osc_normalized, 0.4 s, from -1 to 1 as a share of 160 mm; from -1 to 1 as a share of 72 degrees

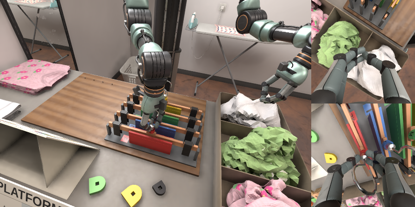R 574 -244 965, 0 0 -100, -65 76 0, 11, tips 0 -15 146, 12 14 147, -12 13 147. L 587 181 1046, 1 -42 -91, -100 0 -1, 0, tips 0 6 144, 12 -3 146, -12 -3 146. Base. Camera 952 -345 1397, -73 21 -64, 23 97 6

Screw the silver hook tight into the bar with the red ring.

[0.008, 0.003, 0.000, 0.001, 0.002, 0.408, 1.00, 0.000, 0.059, -0.027, 0.000, -0.050, -0.018, 0.000, -0.051, -0.019, 0.000, 0.000, 0.000, 0.000, 0.000, 0.000, 1.00, 0.000, 0.000, 0.000, 0.000, 0.000, 0.000, 0.000, 0.000, 0.000, 0.000, 0.000, 0.000]
